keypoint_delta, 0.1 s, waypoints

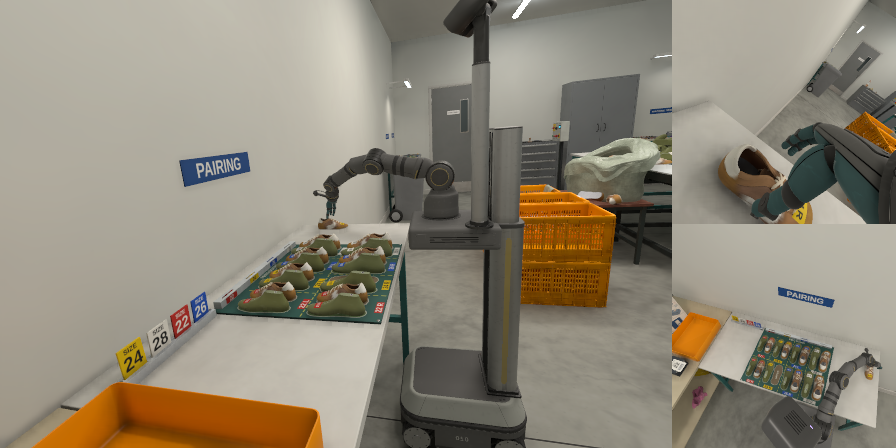R -69 393 1756, -23 97 6, 25 0 97, 70, tips 13 -2 105, 18 80 105, 3 81 105. Base. Camera 464, -2 24 97, 100 9 0

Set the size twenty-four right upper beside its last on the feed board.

R501515499500499496502499505t500501500i500500500m500500500 B500500500
